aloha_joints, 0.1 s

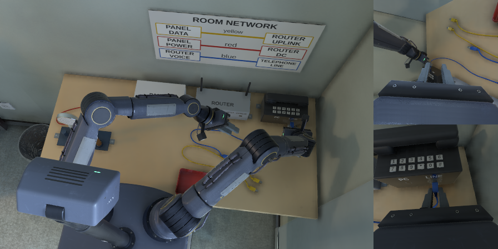R joints 37 53 -30 69 73 42 75, 527 -622 47, 63 1 -77, 1 -100 0, 14. L joints -34 66 23 70 8 29 30, 410 -353 222, -7 -76 -65, 5 64 -76, 29. Torso joints 549. Base. Camera -102 -260 1471, 38 6 -92, 13 -99 -1
[-0.588, 1.158, 0.407, 1.225, 0.136, 0.500, 0.521, 0.26, 0.643, 0.923, -0.517, 1.200, 1.273, 0.730, 1.306, 0.12, 0.549, 0.000, 0.000, 0.000]

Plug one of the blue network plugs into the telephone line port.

[-0.588, 1.160, 0.407, 1.222, 0.136, 0.501, 0.520, 0.26, 0.637, 0.935, -0.517, 1.179, 1.272, 0.726, 1.322, 0.00, 0.549, 0.000, 0.000, 0.000]
